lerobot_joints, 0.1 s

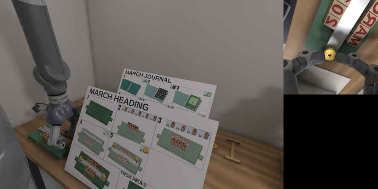R joints -47 38 -3 136 12 8 -8, 312 245 842, 0 0 -100, 80 60 0, 17, tips 0 -23 158, 30 118 163, 0 18 159, -30 118 163. Torso joints 838. Base. Camera 159 -292 1265, 67 62 -42, 69 -73 2
{"j1.pos": -46.5, "j2.pos": 38.1, "j3.pos": -2.5, "j4.pos": 135.5, "j5.pos": 12.5, "j6.pos": 7.9, "j7.pos": -8.4, "grip.pos": 11, "thumb_x.pos": 0.0, "thumb_y.pos": -23.1, "thumb_z.pos": 157.8, "index_x.pos": 30.3, "index_y.pos": 117.9, "index_z.pos": 162.9, "middle_x.pos": 0.0, "middle_y.pos": 17.7, "middle_z.pos": 158.9, "ring_x.pos": -30.3, "ring_y.pos": 117.9, "ring_z.pos": 162.9, "t1.pos": 838.5, "forward.pos": 0.0, "left.pos": 0.0, "turn_left.pos": 0.0}

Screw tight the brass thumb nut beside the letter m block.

{"j1.pos": -48.0, "j2.pos": 38.1, "j3.pos": -4.3, "j4.pos": 135.6, "j5.pos": 21.6, "j6.pos": 8.2, "j7.pos": 2.0, "grip.pos": 2, "thumb_x.pos": 0.0, "thumb_y.pos": -9.0, "thumb_z.pos": 150.1, "index_x.pos": 30.3, "index_y.pos": 111.9, "index_z.pos": 167.9, "middle_x.pos": 0.0, "middle_y.pos": -3.0, "middle_z.pos": 147.2, "ring_x.pos": -30.3, "ring_y.pos": 111.9, "ring_z.pos": 166.9, "t1.pos": 838.5, "forward.pos": 0.0, "left.pos": 0.0, "turn_left.pos": 0.0}
